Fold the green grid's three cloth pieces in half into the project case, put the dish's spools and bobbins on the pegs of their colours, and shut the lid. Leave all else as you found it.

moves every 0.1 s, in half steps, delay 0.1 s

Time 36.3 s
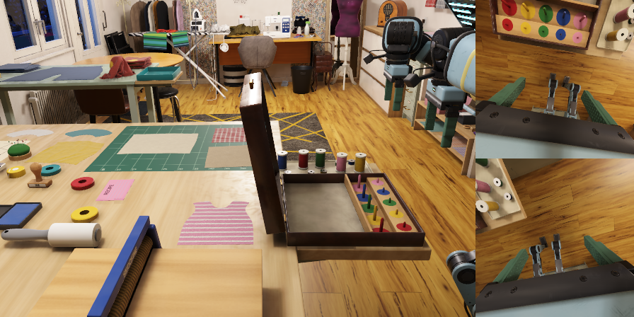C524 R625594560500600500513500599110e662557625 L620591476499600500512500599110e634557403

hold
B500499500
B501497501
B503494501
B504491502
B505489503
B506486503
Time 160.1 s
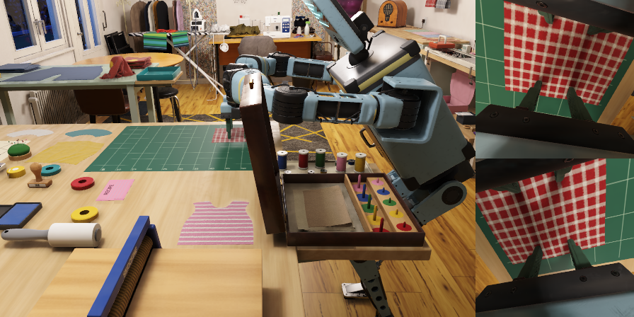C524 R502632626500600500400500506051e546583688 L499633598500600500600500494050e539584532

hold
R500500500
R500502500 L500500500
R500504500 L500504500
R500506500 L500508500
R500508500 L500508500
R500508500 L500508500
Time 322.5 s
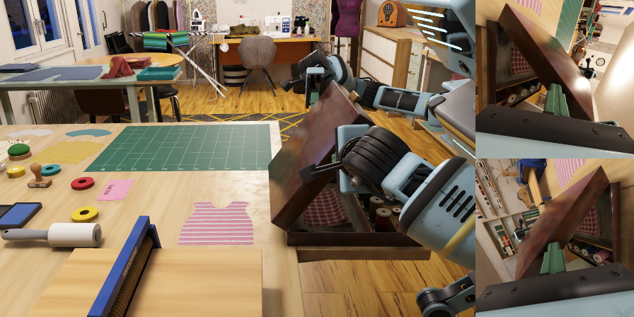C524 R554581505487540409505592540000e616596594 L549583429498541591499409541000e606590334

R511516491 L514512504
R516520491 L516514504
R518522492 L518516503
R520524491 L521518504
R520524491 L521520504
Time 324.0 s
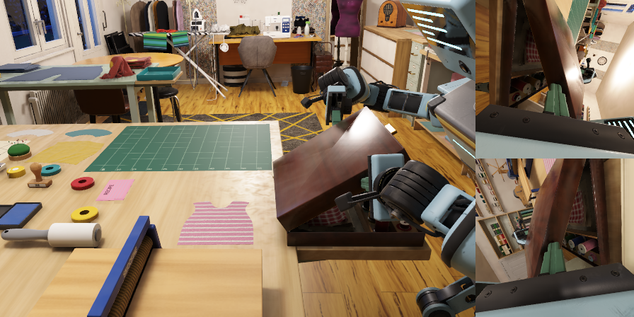C524 R569596504486541410506591540000e631601602 L565598428498541591500409541000e620595325

R516528491 L514526504
R516528491 L512526505
R514530492 L511526503
R514530492 L511526503
R514530492 L509526504
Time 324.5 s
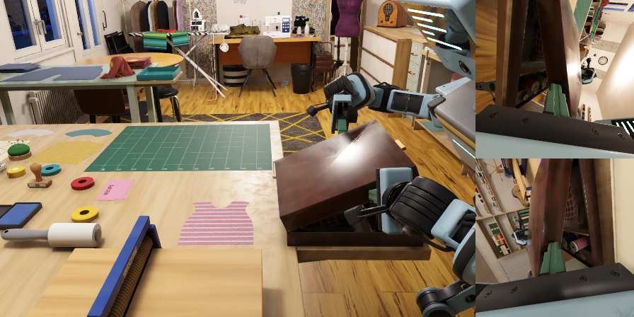C524 R573602504486541410506591540000e634602603 L569604428499541591500409541000e623596324

R512528493 L509524504
R512528493 L506524503
R509524492 L505522504
R508520493 L505518504
R507516492 L502514503
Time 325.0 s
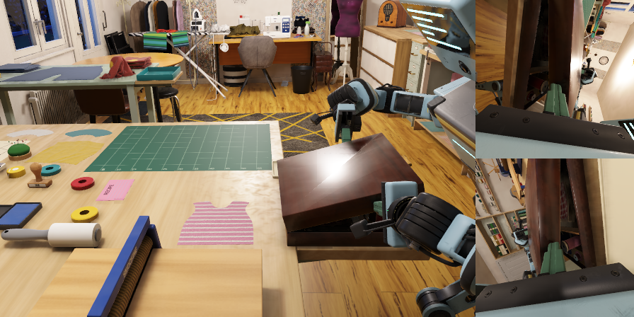C524 R576609504486541410506591541000e638603605 L572611427499541591500409541000e627597323

R505512493 L500510504
R503510494
R503506494 L498502504
L498500504
L498500504
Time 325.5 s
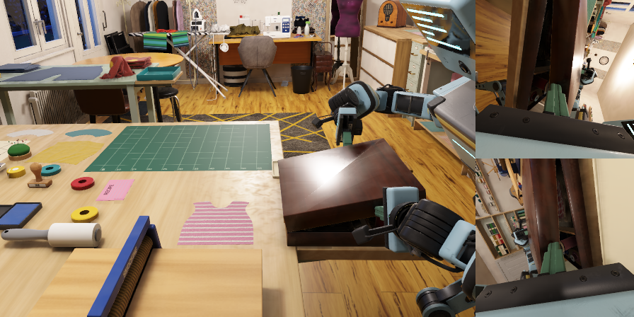C524 R577611504486541410506591541000e639604605 L573613427499541591500409541000e627597322

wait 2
L498500504
R503506494 L499502505
R503508494 L499504505
R503508494 L500506504
R503510494 L500506504
R505510493 L500508504
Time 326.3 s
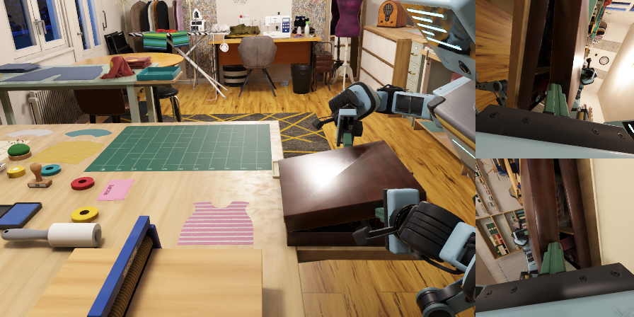C524 R577612504486541410506591541000e640604605 L573614427499541591500409541000e627597322

R505512493 L500508504
R505512493 L500508504
R505512493 L500508504
R505512493 L500508504
R506512494 L499508505
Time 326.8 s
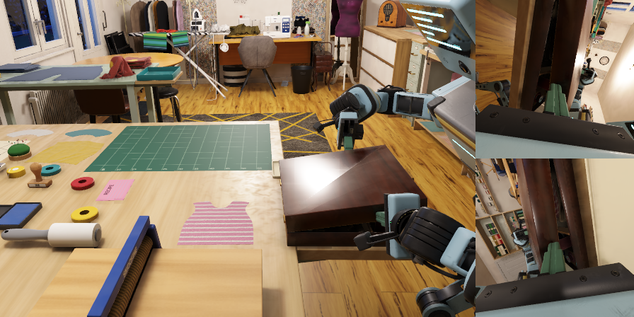C524 R578614504486541410506591541000e640604605 L574616427499541591500409541000e628598322

R506512494 L499508505
R505512493 L499508505502498499500
R505512493 L499508505
R505510493499498498500 L499508505
R506512494 L499508505
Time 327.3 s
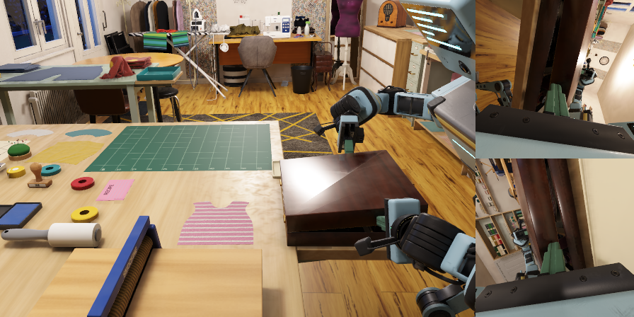C524 R578617504486541410506591541000e641605605 L574619427499541591499409541000e628598322

R506512494 L499510505
R506510494 L499508505
R505510493 L499508505
R506510494 L499508505
R506510494 L499508505
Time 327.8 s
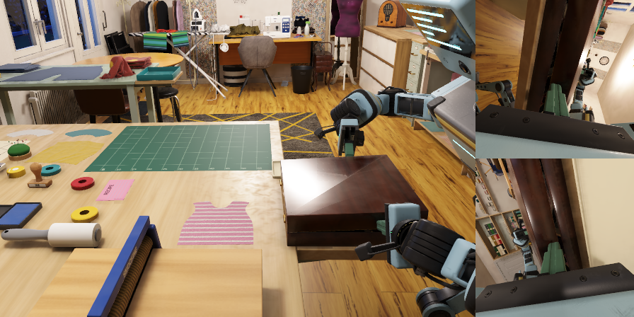C524 R579620504486541410506591541000e642606606 L575621427499541591499409541000e629599322

R505510493 L499508505
R503508494 L499506505
R504506495 L498504504
R503506494 L499504505
hold
